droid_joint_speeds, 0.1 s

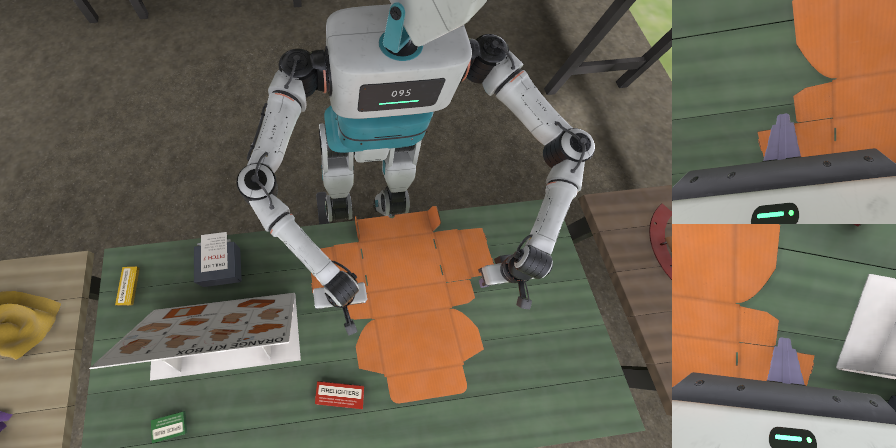R joints 84 26 -94 63 -92 82 -144, 579 -195 40, -1 0 -100, 2 -100 0, 0. L joints 81 34 -90 68 -94 83 -145, 570 245 39, -1 -1 -100, 2 -100 1, 0. Torso joints 355. Base. Camera 713 -232 1053, -35 5 -94, 11 99 1

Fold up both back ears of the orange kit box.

[-0.12, -0.05, -0.03, -0.12, -0.04, -0.12, -0.06, 1.00, -0.11, -0.07, -0.03, -0.17, -0.03, -0.12, -0.09, 1.00, 0.001, 0.000, 0.000, 0.00]
